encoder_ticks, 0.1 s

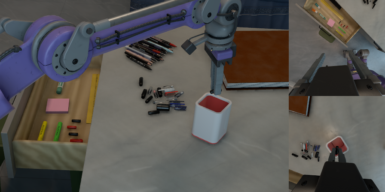R joints 6 55 75 2 68 21, 704 -254 318, 14 -1 -99, -46 -89 -6, 9. L joints 11 -5 74 3 76 -11, 400 248 533, 0 0 -100, 0 -100 0, 80. Torso joints 21. Camera -150 -820 979, 59 57 -57, 72 -70 5
2121,2670,2897,2073,2823,2285,9,2174,1986,2894,2079,2915,1918,80,21

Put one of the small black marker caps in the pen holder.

2121,2677,2921,2073,2824,2285,7,2174,1986,2894,2079,2915,1918,80,21
